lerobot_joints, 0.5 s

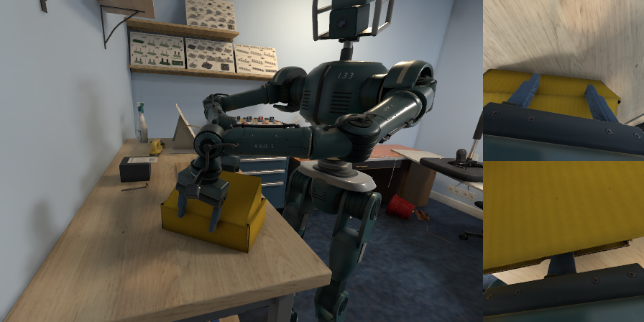R joints 71 37 -88 104 65 -76 39, 463 -109 952, 18 10 -98, 51 -86 0, 0. L joints 71 3 -74 46 74 -78 70, 594 2 956, 4 -21 -98, 51 -84 20, 77. Torso joints 498. Base. Camera 839 460 1267, -61 -74 -29, -78 62 5
{"right_j1.pos": 70.8, "right_j2.pos": 36.9, "right_j3.pos": -87.7, "right_j4.pos": 104.3, "right_j5.pos": 65.3, "right_j6.pos": -75.7, "right_j7.pos": 38.5, "right_grip.pos": 0, "left_j1.pos": 71.4, "left_j2.pos": 3.1, "left_j3.pos": -73.6, "left_j4.pos": 45.9, "left_j5.pos": 74.1, "left_j6.pos": -78.0, "left_j7.pos": 70.2, "left_grip.pos": 70, "t1.pos": 498.4, "forward.pos": 0.0, "left.pos": 0.0, "turn_left.pos": 0.0}

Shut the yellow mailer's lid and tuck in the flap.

{"right_j1.pos": 70.9, "right_j2.pos": 36.2, "right_j3.pos": -88.0, "right_j4.pos": 103.1, "right_j5.pos": 66.1, "right_j6.pos": -76.6, "right_j7.pos": 38.1, "right_grip.pos": 0, "left_j1.pos": 71.9, "left_j2.pos": 18.7, "left_j3.pos": -72.1, "left_j4.pos": 76.7, "left_j5.pos": 73.5, "left_j6.pos": -81.8, "left_j7.pos": 85.0, "left_grip.pos": 9, "t1.pos": 498.7, "forward.pos": -0.1, "left.pos": 0.0, "turn_left.pos": 0.0}
